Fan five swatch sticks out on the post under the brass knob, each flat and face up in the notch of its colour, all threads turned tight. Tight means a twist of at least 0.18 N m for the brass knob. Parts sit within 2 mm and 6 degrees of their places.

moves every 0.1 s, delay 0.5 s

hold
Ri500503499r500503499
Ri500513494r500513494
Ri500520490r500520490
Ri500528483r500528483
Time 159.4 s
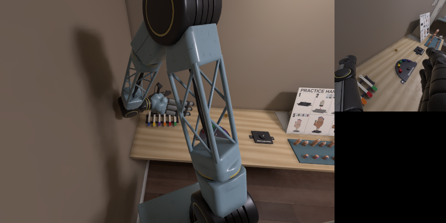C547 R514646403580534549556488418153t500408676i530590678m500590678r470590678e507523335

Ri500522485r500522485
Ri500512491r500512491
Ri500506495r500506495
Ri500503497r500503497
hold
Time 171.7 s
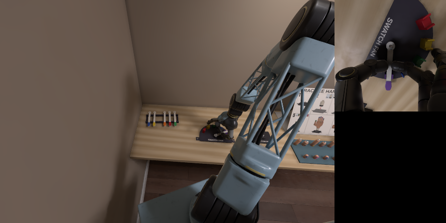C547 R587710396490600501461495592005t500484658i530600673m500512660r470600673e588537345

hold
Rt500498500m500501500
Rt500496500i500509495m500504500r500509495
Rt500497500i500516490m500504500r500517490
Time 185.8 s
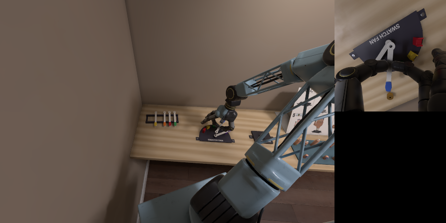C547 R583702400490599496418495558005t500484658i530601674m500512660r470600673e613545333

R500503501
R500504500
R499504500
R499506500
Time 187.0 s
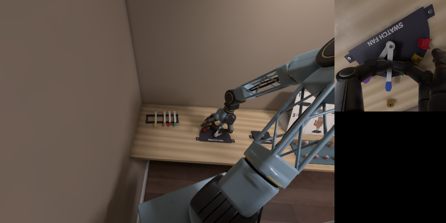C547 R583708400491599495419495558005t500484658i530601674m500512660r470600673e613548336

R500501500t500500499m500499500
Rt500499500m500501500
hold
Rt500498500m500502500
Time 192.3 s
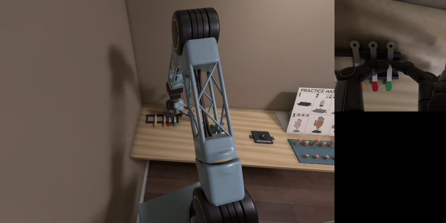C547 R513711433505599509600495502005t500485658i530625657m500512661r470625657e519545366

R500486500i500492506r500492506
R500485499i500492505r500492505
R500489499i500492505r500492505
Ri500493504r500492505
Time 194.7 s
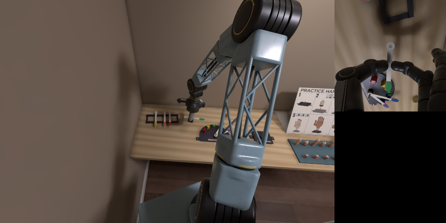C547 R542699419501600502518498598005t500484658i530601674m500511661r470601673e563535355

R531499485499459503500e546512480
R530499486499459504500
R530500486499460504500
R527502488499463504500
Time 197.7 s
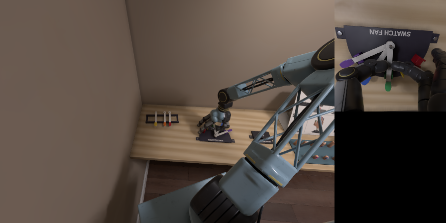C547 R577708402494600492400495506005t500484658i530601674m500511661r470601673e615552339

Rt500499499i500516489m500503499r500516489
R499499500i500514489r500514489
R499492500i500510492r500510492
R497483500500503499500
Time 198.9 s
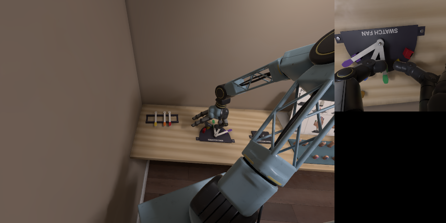C547 R571701403495600493404497526013t500481657i530624657m500516660r470624657e608546339

R460499513502535498500
R461499512502535498500
R461499512502534498500
R461499512502534499500
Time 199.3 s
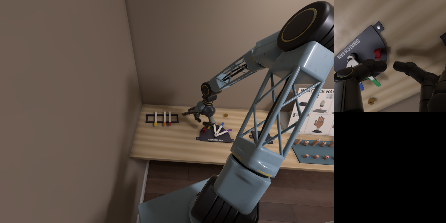C547 R553700409497600496431501573013t500481657i530625657m500516660r470624657e588540349

R461499512502534499500e457498507
R461499512502535499500e457499506
R461499512503536499500e455500505
R460499513503536499500e453500503
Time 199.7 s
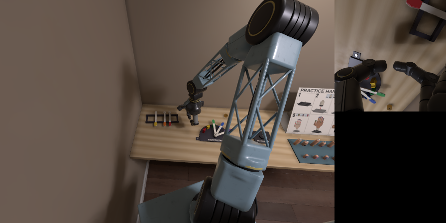C547 R536700414499600499478501597013t500481657i530625657m500516660r470624657e567537355

R459499513503536500500
R458499513503536500500
R458499513504537500500
R457499513504538501500
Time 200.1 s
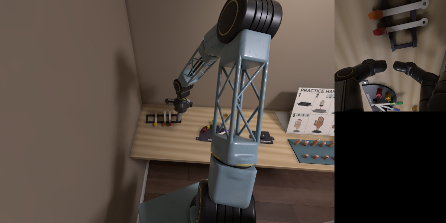C547 R519699420501600501529499596013t500481657i530625657m500516660r470624657e548536359

R457499514504538501500
R463506513504533501500
R469515509504526500500e464516503
R482520506502516500500e476516506
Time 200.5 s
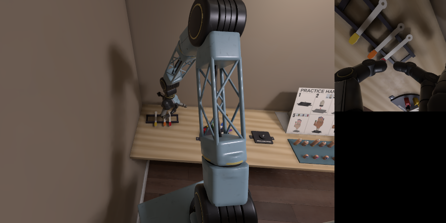C547 R500699426503600504579495561013t500481657i530624657m500516660r470624657e523538359

R493519502501507500500e487513507
R499512500e495507505
R501505500e499502502
Re501500500
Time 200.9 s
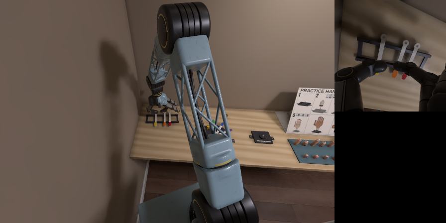C547 R483701431504600508599495513013t500481657i530624657m500516660r470624657e505543359

hold
hold
R500503499
R500508499
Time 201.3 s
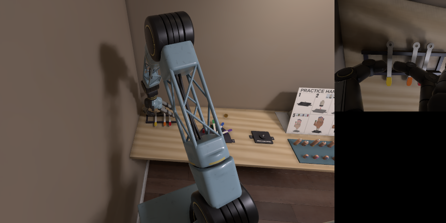C547 R479707432505600508600494503013t500481657i530624657m500516660r470624657e501546361

R500511499
R500509499
R501505499
R501502500
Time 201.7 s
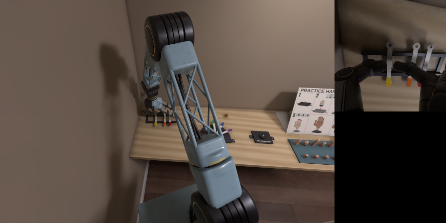C547 R479707432505599509600495503013t500481657i530624657m500516660r470624657e501546361

hold
Rt500502500m500498500
Rt500505500m500495500
hold
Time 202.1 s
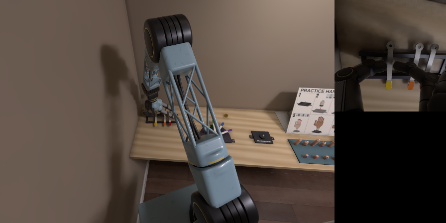C547 R479711432505599509600495503013t500481657i530624657m500516660r470624657e500549363

Rt500504500m500495500
Rt500504500m500495500
Rt500500499i500499501m500497498r500499501
Rt500501498i500493506m500495496r500493506
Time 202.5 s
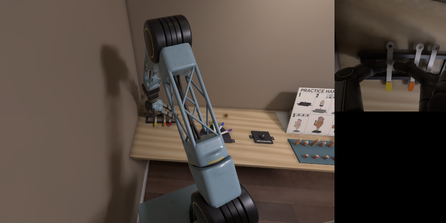C547 R480712432505599509600495503011t500482657i530624657m500516660r470624657e500549363

hold
R500498500t500504498i500492506m500494497r500492506
R500492500i500492506r500492506
R500487500i500492506m500495498r500492506
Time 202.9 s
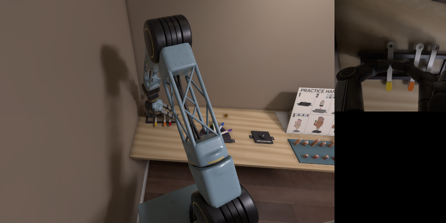C547 R480711432505599509600495503005t500485658i530624657m500512661r470624657e500549363

R500486500i500492505r500492505
R500488500i500492505r500492505
Ri500493504m500494497r500492505
Ri500493504r500492504
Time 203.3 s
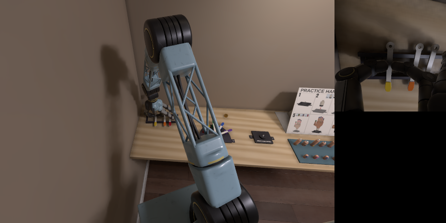C547 R480711432505599509600495503005t500484658i530616664m500512660r470616664e500549363

hold
R500500500
R500497500500499501500
R501490500
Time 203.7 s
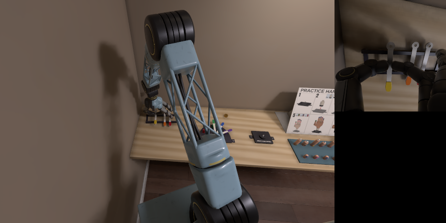C547 R480705432505599509600495503005t500484658i530606671m500512660r470606671e501545360

R506485498500494500500
R517487493498481499500
R528493490497468498500
R537497489496461498500
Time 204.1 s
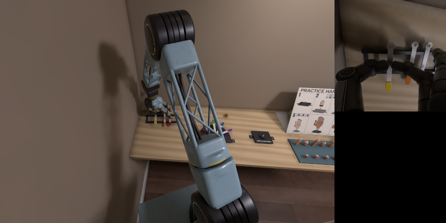C547 R480705432505600509600495504005t500484658i530601673m500512660r470600674e502545360

R539498486496457498500
R539499486496456498500e551493504
R539499487496457499500e552495503
R539498487496458499500e550497501
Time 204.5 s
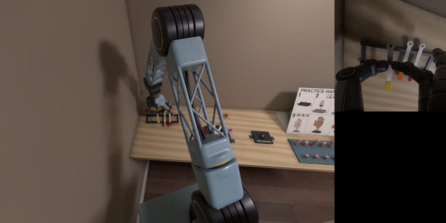C547 R485701430504600508597494522005t500484658i530601673m500512660r470600674e507541359

R538499486496458499500
R537499487496459500500
R537500488496459500500
R537500487496459500500
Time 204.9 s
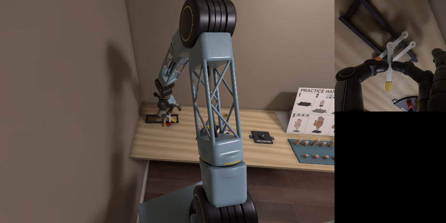C547 R501700425503600506564493576005t500484658i530601673m500512660r470600673e525538360

R536499487497459501500
R537499487497459501500e550504491
R537499487497459501500
R536500487497460501500
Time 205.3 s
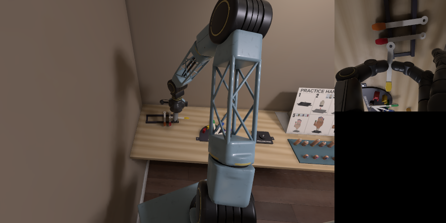C547 R519700418502600502500498600005t500484658i530601673m500512660r470600673e550536359

R535499488497460502500
R536499488497460502500
R536500488498461502500e547510483
R535500488498461503500e546512481
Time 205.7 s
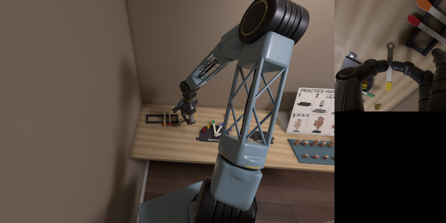C547 R535699413501600499442502581005t500484658i530601673m500512660r470600673e571537355

R535500488498461503500e543512480
R534499489498462503500e540512479
R533500488498463503500e538513480
R531502490499466503500e535514481
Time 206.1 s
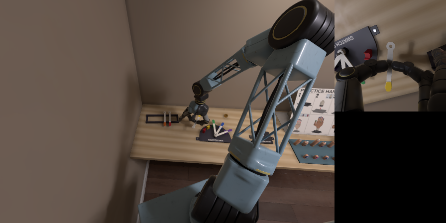C547 R548699408500600496409502541005t500484658i530601673m500512660r470600673e585540350

R525506491499472503500e528514486
R514511495499484501500e516513497
R505512498500494500500
R501507500
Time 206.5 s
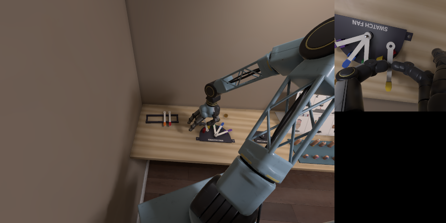C547 R563698403499600493401498485005t500484658i530601673m500512660r470600673e604544342

R500502500500500500500
hold
hold
R500502500
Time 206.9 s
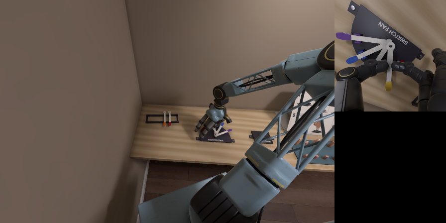C547 R572702400498600491412494453005t500484658i530601673m500512660r470600673e616551336

R500504500
R500505500
R500505500
R500507499
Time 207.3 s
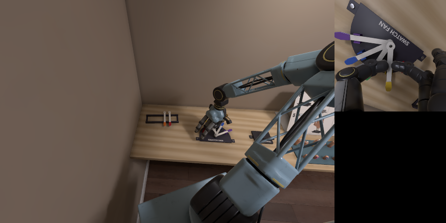C547 R572703400498600491412494452005t500484658i530601673m500512660r470600673e616552337

R500509500
R500507500
hold
hold
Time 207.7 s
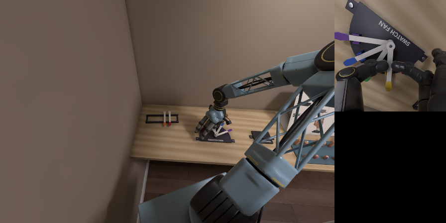C547 R572705400498600491412494453005t500484658i530601673m500512660r470600673e616553338

hold
Rt500502499m500497498
R500501500t500501500m500499500
Rt500499500m500501500
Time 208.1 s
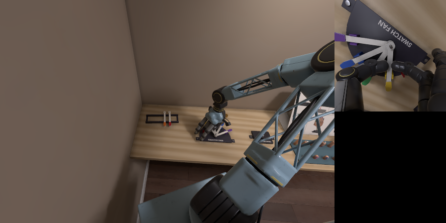C547 R572708400498600491412494453005t500484658i530601673m500512660r470600673e616554340

hold
Rt500498500m500502500
Rt500498500m500502500
Rt500496500m500503500
hold
Rt500497500m500502500
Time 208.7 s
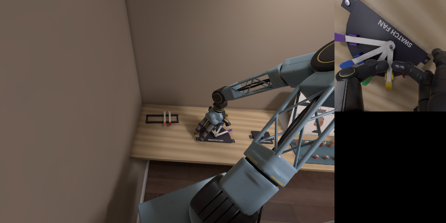C547 R572708400498600491412494453006t500484658i530601673m500513660r470600673e617555340

R500497500t500497500
R500489500
R496483502500506499500t500500501i500509495m500501500r500509495
R487482506501520498500t500502500i500515490r500514492
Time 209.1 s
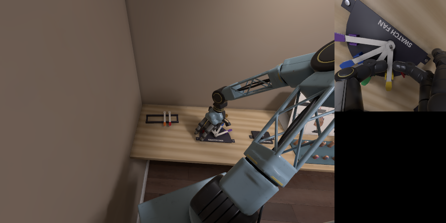C547 R572708400498600491412494453010t500482658i530601673m500515661r470600673e617555340

R478487510501532497500i500516489r500515490e472481509
R474493512501538496500i500514490r500513491e467484515
R474497512501540496500i500509493r500510493e464487518
R473498513502541497500i500506495r500507495
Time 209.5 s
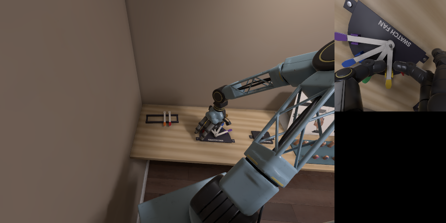C547 R572705400498600491412494453014t500479658i530601673m500516661r470600673e616553339

R473499512502541497500i500503497r500505496
R473499512502541498500r500503497
R473499513502541498500
R473499513502542498500e462492514
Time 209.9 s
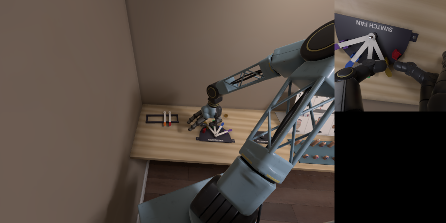C547 R562700405500600494400500507013t500481658i530621660m500517661r470619661e601544344

R472499514503543498500i500501500e461493512
R472499514503543498500r500501500
R471498513503544499500
R471498514503544499500
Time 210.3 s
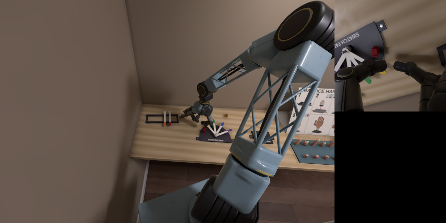C547 R551700410500600497418502557013t500481658i530624657m500517661r470623658e588540349

R471499514503544499500
R470500514504544500500e458497506
R470499514504545500500e458498505
R470498513504546501500e456499503
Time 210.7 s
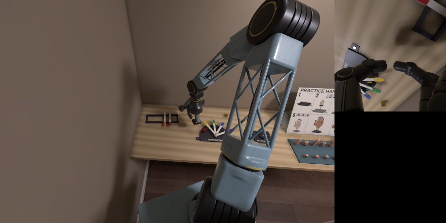C547 R539700416502600499469501595013t500481658i530625657m500517661r470625656e571537355

R469499514504546501500e455500502
R470499515504546501500e455502501
R470500515505546501500e455503500
R471502514505544501500
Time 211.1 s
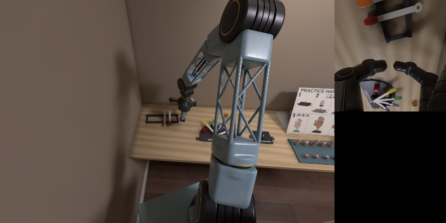C547 R527699422503600503535496594013t500481658i530625657m500517661r470625657e552536358

R476510511504537502500
R482517508503527502500
R491519504502514501500
R497516501
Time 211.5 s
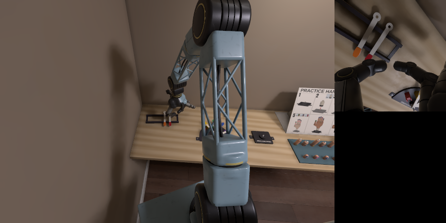C547 R514699428504600506587494549013t500481658i530625657m500517661r470625657e533536359

R501509500
hold
hold
hold
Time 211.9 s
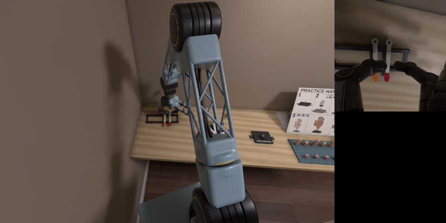C547 R504704432504600508600495502013t500481658i530625657m500517661r470625657e518540361

R500505500
R500510500500499499500
R500511500
R500507500
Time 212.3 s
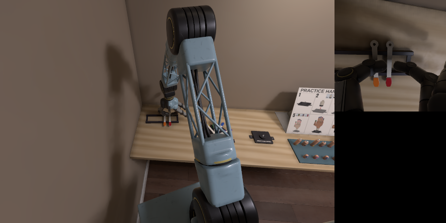C547 R504707433505600509600495501013t500481658i530625657m500517661r470625657e516543363

R500504500
hold
hold
Rt500501500m500497499
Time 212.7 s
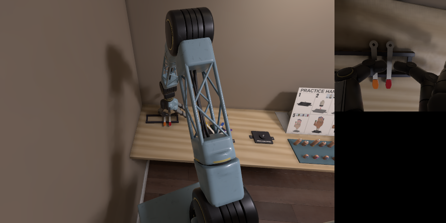C547 R504710432505599509600495502013t500481658i530625657m500517661r470625657e515544364

Rt500504500m500494499
hold
Rt500504501m500495500
Rt500504500m500495500
Rt500500499i500499501m500498499r500499501
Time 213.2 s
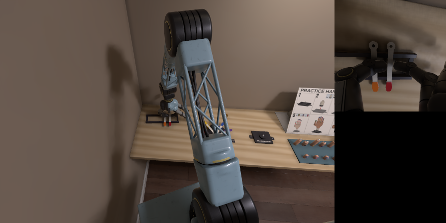C547 R504711433505599509600495502013t500481657i530625657m500517661r470625657e514546365

Rt500501498i500495504m500495496r500496504
Ri500493506r500492507
R501499500t500504498i500493506m500494497r500492507
R500494500i500492506r500492507
R500488500i500492506m500495498r500494505
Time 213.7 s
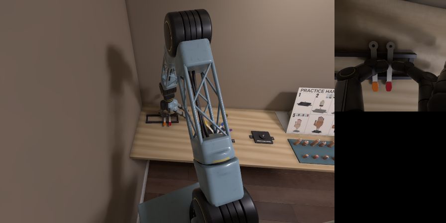C547 R504711433505599509600495502005t500484658i530625657m500512661r470625657e514546365

R500485499i500493505r500495503
R500487500i500492505r500497502
R500492500
Ri500495503m500494497r500495503
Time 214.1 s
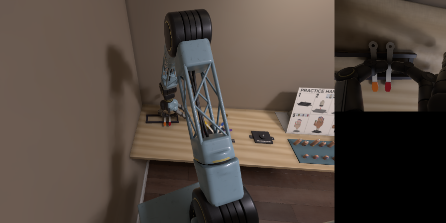C547 R504711433505599509600494502005t500483658i530619662m500511660r470618663e514546365

R500500500i500495503r500496503
hold
R500498500
R502491499500501501500i500498501r500502498
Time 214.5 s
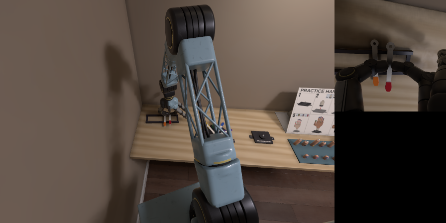C547 R504706432505599509600495502005t500484658i530610669m500512660r470611668e515542362

R506485497500505501500
R521486489499519501500e508487489
R535493480499534502500i500499500r500497502e510488490
R547497473498544503500i500499500r500494503
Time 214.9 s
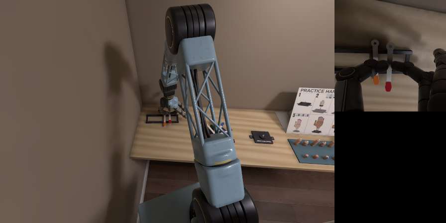C547 R504705432505599509600494502005t500484658i530603672m500512660r470608670e515542362

R552497471498548502500
R553498470498550501500
R552498470498550500500i500499500r500496502
R553498470498550500500
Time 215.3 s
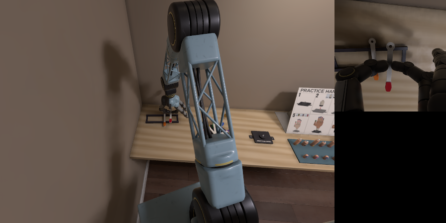C547 R508701430505600508599496490005t500484658i530602673m500512660r470609669e517538359

R553498470498550499500e508496497
R553498470498550498500e507498499
R551499470497548497500
R546501473497543496500e490507506
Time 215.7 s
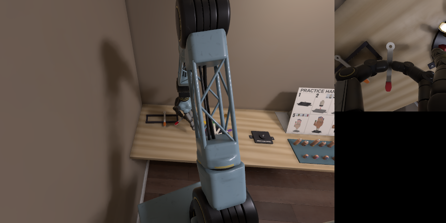C547 R532700417505600501563498422005t500484658i530600673m500512660r470603672e522533354

R538503478498536496500e479513511
R523508487499522497500e477517514
R509513495499508499500e482517515
R502510499499501499500e489512510
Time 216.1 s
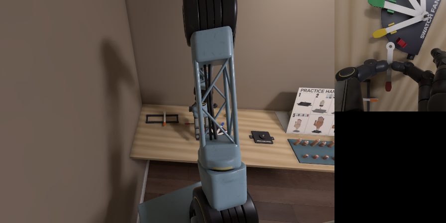C547 R552699406504600496502496400005t500484658i530599674m500512660r470600674e525531353

Re495504503
R500500499
hold
hold
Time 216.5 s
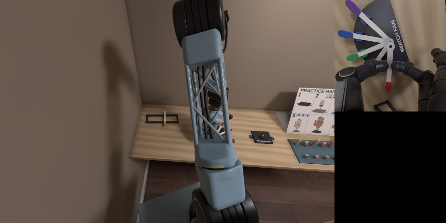C547 R568701397504600492451495413005t500484658i530599674m500512660r470600674e520535357

R499502501e496503502
R498504501e493505504
R498505501e492506504
R500504500e493506504
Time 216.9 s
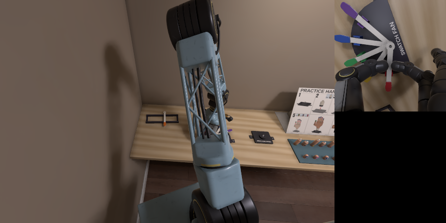C547 R568703396505599491450494413005t500484658i530599674m500512660r470600674e517538359

R501506500e494508505
R500508500e495508506
Re496505504
R500501500
